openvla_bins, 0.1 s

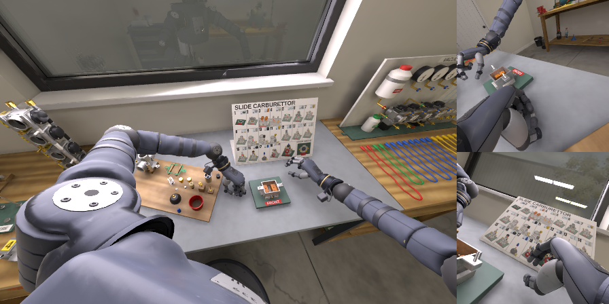R 288 79 715, -52 13 85, -24 -97 1, 23, tips 15 28 124, 23 65 125, 6 66 125, -10 41 66, -22 39 59. L 24 193 681, -5 88 47, -95 -18 24, 5, tips 18 -33 106, 18 -62 108, 6 -44 75, -10 -40 66, -21 -39 60. Base. Head 32 48. Camera 632, 0 -67 -74

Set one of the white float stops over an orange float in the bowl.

128 128 128 128 128 128 61 128 128 128 128 128 128 128 128 128 128 128 128 128 128 128 128 128 128 128 128 128 2 129 128 128 128 130 128 128 128 128 128 128 128 128 128 128 128 128 128 128 128
